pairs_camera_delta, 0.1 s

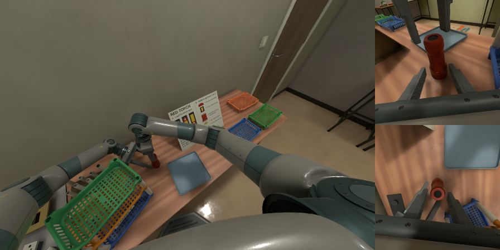R -199 167 706, 0 67 75, 30 71 -63, 52. L -220 228 782, 87 42 27, -16 74 -65, 62. Base. Camera 775, 0 -66 -75

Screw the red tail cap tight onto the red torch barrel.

R: position x=+0 y=-34 z=-38 rotation rx=+0.0 ry=+0.1 rz=-0.1 | L: position x=-30 y=-26 z=-23 rotation rx=+0.0 ry=+0.1 rz=+0.0 | base forward=+0 left=+0 turn_left=+0.0
